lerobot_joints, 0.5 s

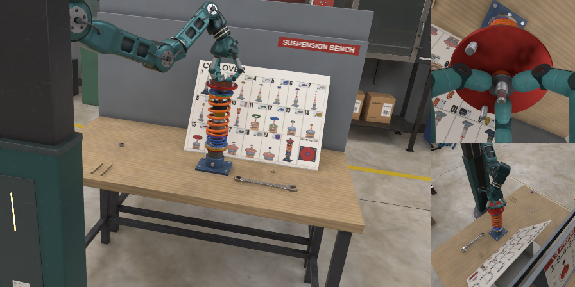R joints 28 63 64 -35 -102 -134, 565 -332 345, 0 0 -100, 0 100 0, 24, tips 0 -22 137, 17 10 137, -17 10 137. Torso joints 654. Base. Camera -887 -551 692, 92 14 -37, 18 -98 9
{"j1.pos": 28.3, "j2.pos": 63.3, "j3.pos": 63.6, "j4.pos": -35.5, "j5.pos": -102.4, "j6.pos": -134.1, "grip.pos": 16, "thumb_x.pos": 0.0, "thumb_y.pos": -21.8, "thumb_z.pos": 136.7, "index_x.pos": 16.9, "index_y.pos": 9.7, "index_z.pos": 136.6, "middle_x.pos": -16.8, "middle_y.pos": 9.7, "middle_z.pos": 136.6, "t1.pos": 654.2, "forward.pos": 0.0, "left.pos": 0.0, "turn_left.pos": 0.0}

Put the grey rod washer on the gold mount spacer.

{"j1.pos": 28.3, "j2.pos": 63.3, "j3.pos": 63.7, "j4.pos": -35.5, "j5.pos": -102.4, "j6.pos": -134.1, "grip.pos": 18, "thumb_x.pos": 0.0, "thumb_y.pos": -22.8, "thumb_z.pos": 136.7, "index_x.pos": 17.9, "index_y.pos": 9.7, "index_z.pos": 136.6, "middle_x.pos": -17.8, "middle_y.pos": 9.7, "middle_z.pos": 136.7, "t1.pos": 654.2, "forward.pos": 0.0, "left.pos": 0.0, "turn_left.pos": 0.0}
